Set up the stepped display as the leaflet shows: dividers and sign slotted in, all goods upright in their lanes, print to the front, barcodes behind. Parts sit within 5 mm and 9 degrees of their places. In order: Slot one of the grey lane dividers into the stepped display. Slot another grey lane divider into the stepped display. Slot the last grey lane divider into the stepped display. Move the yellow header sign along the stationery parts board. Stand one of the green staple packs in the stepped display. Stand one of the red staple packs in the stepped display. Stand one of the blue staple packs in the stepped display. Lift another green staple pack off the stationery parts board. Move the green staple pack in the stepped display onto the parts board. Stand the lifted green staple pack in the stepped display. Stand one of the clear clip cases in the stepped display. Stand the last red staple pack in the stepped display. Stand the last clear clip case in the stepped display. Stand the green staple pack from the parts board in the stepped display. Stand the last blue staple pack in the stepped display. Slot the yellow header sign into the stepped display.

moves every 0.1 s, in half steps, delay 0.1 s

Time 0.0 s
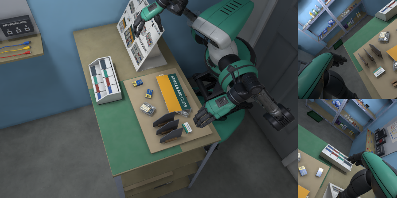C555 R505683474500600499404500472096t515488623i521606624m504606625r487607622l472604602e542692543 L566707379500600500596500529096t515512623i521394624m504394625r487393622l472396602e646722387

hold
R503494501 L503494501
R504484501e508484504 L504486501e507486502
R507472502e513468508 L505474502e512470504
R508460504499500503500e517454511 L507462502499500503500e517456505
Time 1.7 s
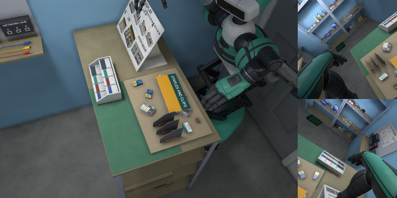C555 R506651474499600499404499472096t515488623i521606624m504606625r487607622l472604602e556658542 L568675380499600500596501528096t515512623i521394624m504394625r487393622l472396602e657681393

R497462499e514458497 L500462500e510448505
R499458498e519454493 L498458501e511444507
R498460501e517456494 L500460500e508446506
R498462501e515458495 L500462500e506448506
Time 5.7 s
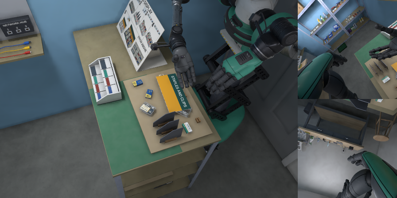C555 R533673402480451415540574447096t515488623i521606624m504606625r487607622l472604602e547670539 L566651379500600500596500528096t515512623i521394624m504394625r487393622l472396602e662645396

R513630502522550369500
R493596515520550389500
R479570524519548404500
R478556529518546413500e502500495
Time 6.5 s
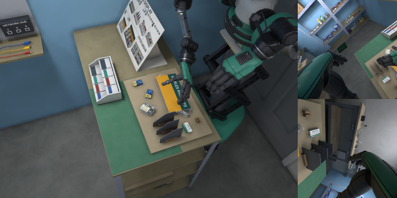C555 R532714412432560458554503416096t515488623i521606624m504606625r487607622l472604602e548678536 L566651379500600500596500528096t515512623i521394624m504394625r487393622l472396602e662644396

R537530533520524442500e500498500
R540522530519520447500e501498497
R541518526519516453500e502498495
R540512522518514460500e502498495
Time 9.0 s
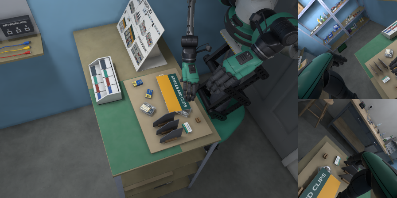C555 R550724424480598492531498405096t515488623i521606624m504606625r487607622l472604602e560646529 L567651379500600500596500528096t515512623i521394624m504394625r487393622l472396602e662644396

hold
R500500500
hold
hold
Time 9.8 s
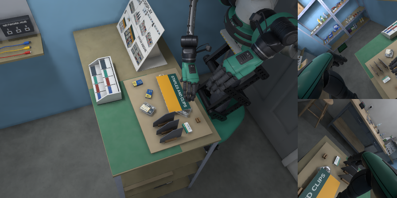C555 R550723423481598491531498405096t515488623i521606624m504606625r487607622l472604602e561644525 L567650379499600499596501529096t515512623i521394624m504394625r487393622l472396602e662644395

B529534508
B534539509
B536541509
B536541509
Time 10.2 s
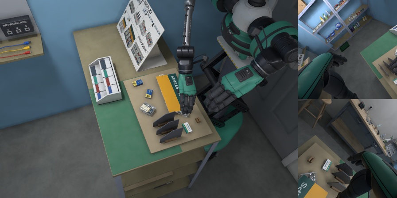C555 R544724404481598491533498406096t515488623i521606624m504606625r487607622l472604602e553644508 L562651360500600500595500531096t515512623i521394624m504394625r487393622l472396602e657644379

B532537509
B527531507
B520523505
B511513503
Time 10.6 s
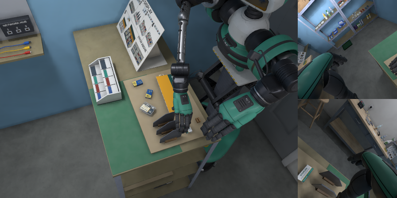C555 R538724382481598491536498407096t515488623i521606624m504606625r487607622l472604602e545644487 L557651338500600500594500533096t515512623i521394624m504394625r487393622l472396602e652644361

hold
hold
hold
hold
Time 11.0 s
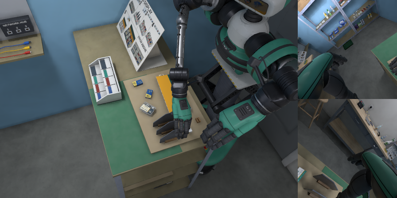C555 R538724379481598491536498407096t515488623i521606624m504606625r487607622l472604602e544644482 L556651335500600500594500534096t515512623i521394624m504394625r487393622l472396602e651644357

hold
L498502494
Rr500499500
Ri501500500m501500500r500480501l501492504
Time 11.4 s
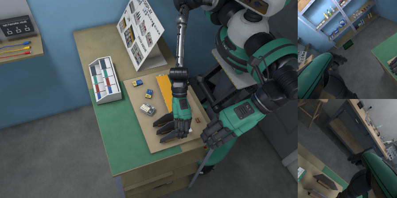C555 R537724378481598491536498407096t515488623i521606624m504606625r487607622l472604602e544644482 L556651334500600500594500534096t515512623i521394624m504394625r487393622l472396602e651644357

Ri502500500r501448487l503463506
Ri502500500m502500500r502438457l507439486
Rr502460448l506448460
Rr502488462l504475456
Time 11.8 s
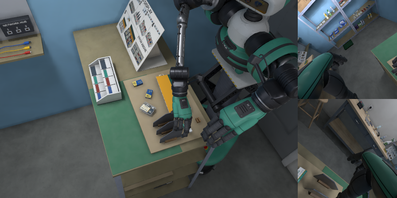C555 R538724379481598491536498407096t515488623i523605624m505606625r489552605l475563607e544644482 L556650335500600500594500534096t515512623i521394624m504394625r487393622l472396602e651644357

Rr501499488l500497475
Rr500500498l500500492
Rt500502501i500494501m500497500r500500497l500501495
R501502502t500508501i500489501m500492500
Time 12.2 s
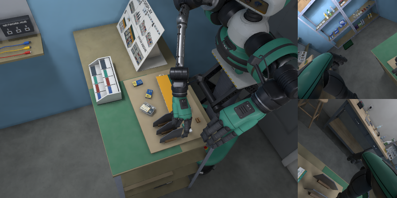C555 R538724379481598491536498407096t515488623i523606624m506606625r490540569l478539563e544644482 L556650335500600500594500534096t515512623i521394624m504394625r487393622l472396602e651644357

R503506501t500511501i501486501m500488500
R503510501t500512501i501488500m500488500e493508505
R503510501t500512500i500489500m500488500e491512503
R501508504t500512500i500489500m500488500e492508503
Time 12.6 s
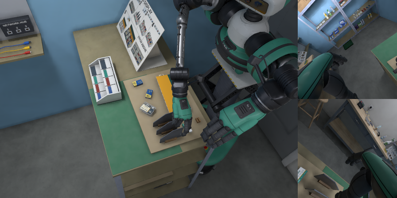C555 R538725379481598491536498407078t515499624i524590626m506594625r490540566l478539560e543645482 L556650335500600500594500534096t515512623i521394624m504394625r487393622l472396602e651644357

R501508504t500512500i500489500m500488500e494506502
R501510504t500512500i500488500m500488500e493508505
R503510501t500510500i500488500m500488500e496508499
R503510501t500510500i500488500m500488500e496508499
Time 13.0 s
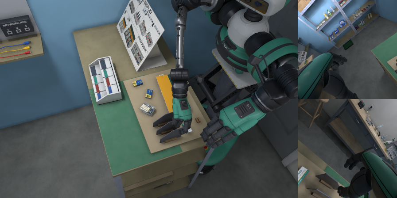C555 R538727380481598491536498407048t515514625i524576626m506579625r490540566l478539560e541647483 L556650335500600500594500534096t515512623i521394624m504394625r487393622l472396602e651644357

R501508502t500510500i500494500m500489500e495506504
R501510504500502500500t500510500i500496500m500495500e494508502
R501508502t500504500i500498500m500496500e494508502
R503508501m500499500e494508502
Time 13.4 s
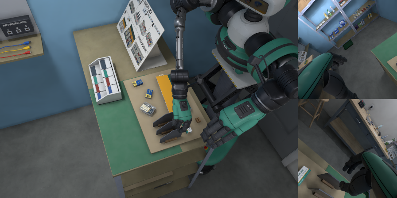C555 R538729380481598491536498407024t515526625i524565626m506565625r490540566l478539560e540648483 L556651335500600500594500534096t515512623i521394624m504394625r487393622l472396602e651644357

R503510503t500504499i499497499m500496499e494508502
R503508503t500502500i500499500m500499500e494508502
R501510504t500502500
R501508502i500501500
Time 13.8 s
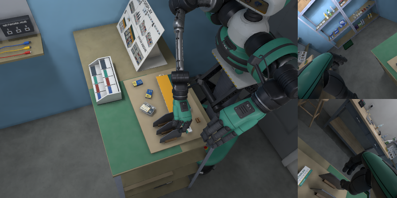C555 R539731380481598491535498406017t515530624i523562625m506563625r490540566l478539560e539650484 L556650335500600500594500534096t515512623i521394624m504394625r487393622l472396602e651644357

R501510502
R503510503e492512503
R503510503e489516506
R501508502
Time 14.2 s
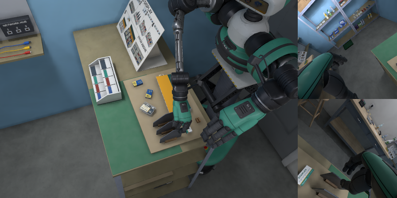C555 R539733381481598491535498406018t515530625i523563625m506563625r490540566l478539560e538652484 L556650335500600500594500534096t515512623i521394624m504394625r487393622l472396602e651644357

R501508502
R501510502
R503514503499502498500e492514503
R503522501e490524501
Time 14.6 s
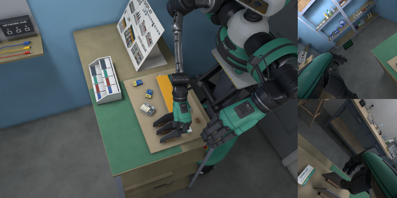C555 R539735381481598491535498406018t515530625i523563625m506563625r490540566l478539560e538654484 L556650335500600500594500534096t515512623i521394624m504394625r487393622l472396602e651644357

R501530502500500500500e489530500
R500530500e492526496
R500524500e496522495
R502516499e497514499
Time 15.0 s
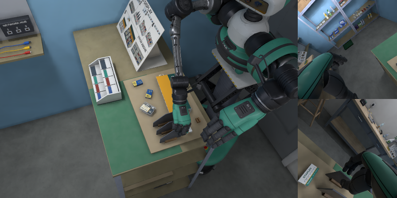C555 R540741381481598491535498406018t515530625i523563625m506563625r490540566l478539560e536659484 L556650335500600500594500534096t515512623i521394624m504394625r487393622l472396602e651644357

hold
hold
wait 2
Rt500503500i500498500m500497500
Rt500505500i500496500m500495500
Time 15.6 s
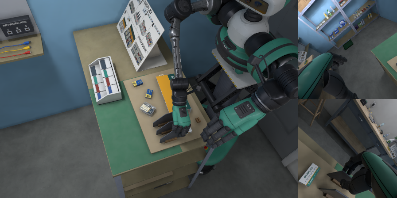C555 R540743381481598491535498406018t515530625i523563625m506563625r490540566l478539560e535661484 L556650335500600500594500534096t515512623i521394624m504394625r487393622l472396602e651644357

Rt500505500i500495500m500495500
Rt500505500i500495500m500495500
Rt499505500i500495500m500495500
Rt499505500i500495500m500495500
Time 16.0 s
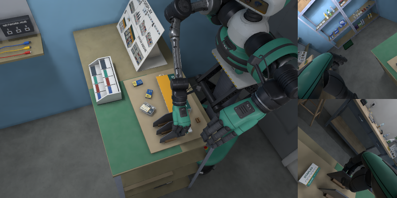C555 R540743381481598491535498406007t516536625i523558625m506557626r490540566l478539560e535661484 L556650335500600500594500534096t515512623i521394624m504394625r487393622l472396602e651644357

Rt500505500i500495500m500495500
Rt500502499i500499499m500499499
Rt501506498i499498499m500498498r500500499l501500499
Rt501511496i499497498m500496497r500500497l501500497
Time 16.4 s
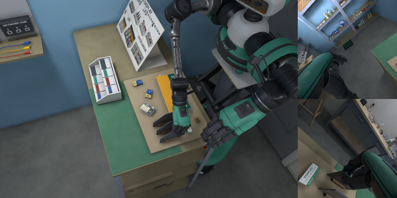C555 R540743381481598491535498406000t515538625i524554626m506554626r490540566l478539560e535661484 L556650335500600500594500534096t515512623i521394624m504394625r487393622l472396602e651644357

Rt501512496i499495498m500494497
Ri499494498r500500497l501500497
Rr500500497
Ri499495498r500500497l500500498
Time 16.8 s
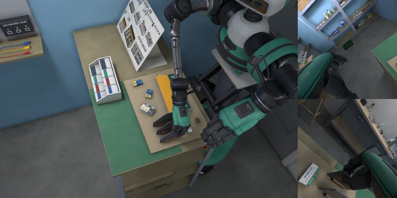C555 R540743381481598491535498406000t515540624i523554625m507554625r490540563l479539557e535661484 L556650335500600500594500534096t515512623i521394624m504394625r487393622l472396602e651644357

Rr500500497l500500498
R501496502
R501478502r500501497l500501498e495496510
R501454504e490490520
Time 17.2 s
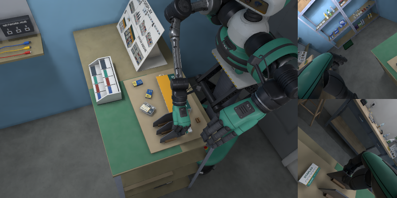C555 R540742381481598491535498406000t515540624i524554625m507554625r491540559l479539554e535660485 L556650335500600500594500534096t515512623i521394624m504394625r487393622l472396602e651644357

R501426504e484492527
R499408504r499501499l500501498e480500533 Le497504499
R488406513e478506540
R475416526e479494543
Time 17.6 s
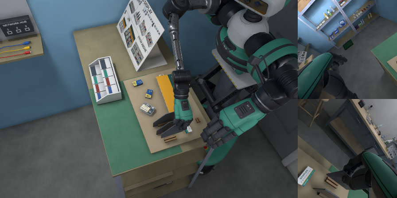C555 R540729382481598491535498406000t515540624i524554625m507554625r490541557l479541552e532660490 L556651335500600500594500534096t515512623i521394624m504394625r487393622l472396602e651645357

R454450550500502500500r500502499e476494557
R434476572e471498574
R422496585e471506585
R417502589
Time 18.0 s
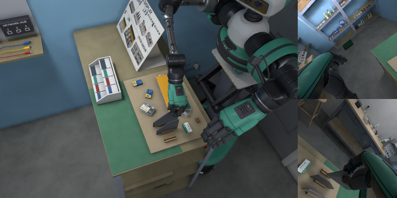C555 R531717392481598491534498406000t515540624i524554625m507554625r490543556l478541551e527659502 L556650335500600500594500534096t515512623i521394624m504394625r487393622l472396602e651645357

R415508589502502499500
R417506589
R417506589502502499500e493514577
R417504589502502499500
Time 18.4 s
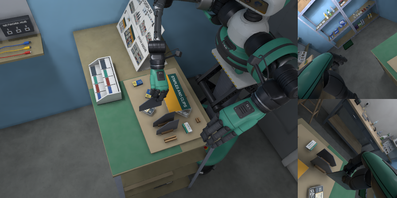C555 R513718410481598491533497406000t515540624i524554625m507554625r490543556l478541551e522663520 L556650335500600500594500534096t515512623i521394624m504394625r487393622l472396602e651645357

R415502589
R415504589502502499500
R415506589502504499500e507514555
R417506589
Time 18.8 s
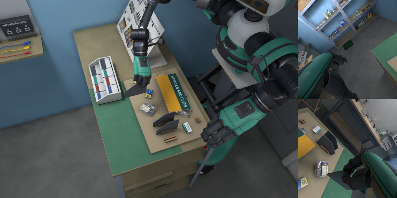C555 R495719429481598491532498405000t515540624i524554625m507554625r490543556l478541551e522667535 L556650335500600500594500534096t515512623i521394624m504394625r487393622l472396602e651645357

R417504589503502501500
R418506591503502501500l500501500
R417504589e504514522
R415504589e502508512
